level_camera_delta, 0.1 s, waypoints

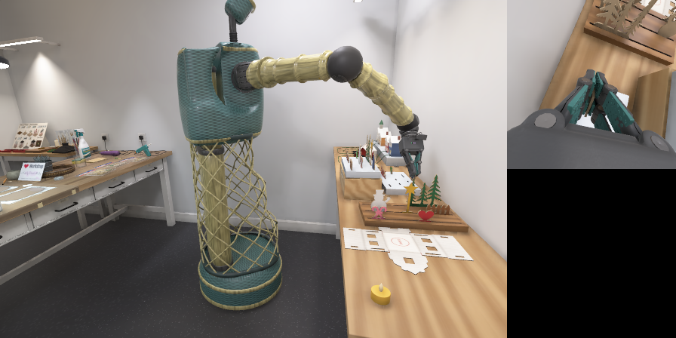R 649 336 1053, -11 81 -57, -98 0 19, 2. Base. Camera 434, -1 27 96, 100 5 0

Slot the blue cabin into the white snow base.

R505513512500507500498 B500500500
